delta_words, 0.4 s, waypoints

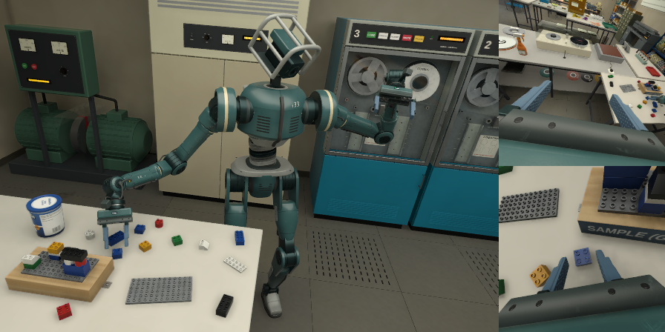R -406 778 896, 18 77 -61, -96 0 -28, 52. L 538 305 1127, -26 43 -86, -96 -3 28, 110. Base. Camera 818, 3 44 90, 100 -7 0

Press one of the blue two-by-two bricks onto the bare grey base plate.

R right 3 down 18 near 11 tipaway 0 L right 0 B500500500
